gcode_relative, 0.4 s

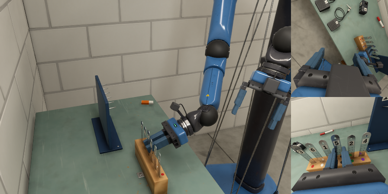R 672 43 109, 91 -25 -34, -26 -96 0, 18. L 469 263 268, 45 5 -89, 55 -80 23, 94. Base. Camera 1045 586 656, -48 -73 -48, -83 55 0

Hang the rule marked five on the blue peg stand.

T1 G91 G1 X0.1 Y0.0 Z51.7 A0.0 B0.0 C0.0 S0.0
